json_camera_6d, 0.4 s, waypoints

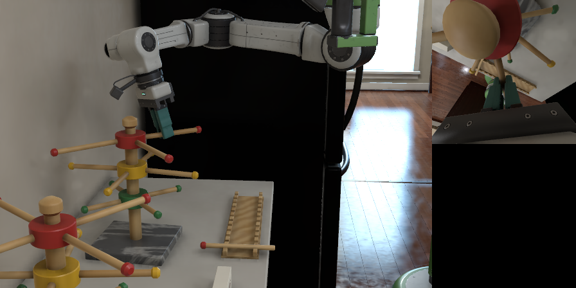R -124 -29 1513, 26 93 26, -54 -8 84, 11. Base. Camera 671, -1 -96 -28
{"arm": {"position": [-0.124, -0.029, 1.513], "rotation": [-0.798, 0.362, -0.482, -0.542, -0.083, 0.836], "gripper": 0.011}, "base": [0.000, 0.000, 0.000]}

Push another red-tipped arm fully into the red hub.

{"arm": {"position": [-0.126, -0.028, 1.509], "rotation": [-0.845, 0.330, -0.421, -0.531, -0.426, 0.732], "gripper": 0.000}, "base": [0.000, 0.000, 0.000]}
